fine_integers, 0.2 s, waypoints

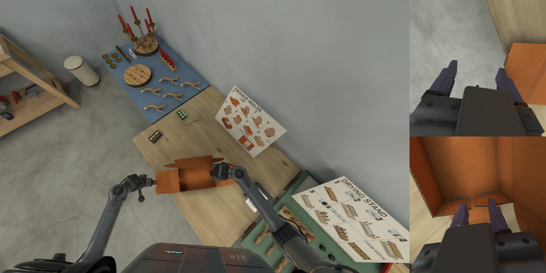R 317 -52 83, 7 12 -99, 98 20 9, 39. L 238 375 25, 4 4 -100, 11 -99 -4, 75. Base. Camera 216 3 966, 36 2 -93, 6 -100 0
31700,-5234,8348,-19637,-24165,-2150,3942,23771,37460,2517,-30979,-1675,-684,7527,0,0,0

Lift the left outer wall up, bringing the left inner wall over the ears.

31310,-5292,7748,-19608,-24111,-2039,4073,23706,36646,3548,-30828,-1557,-3084,7629,-6,-18,-3
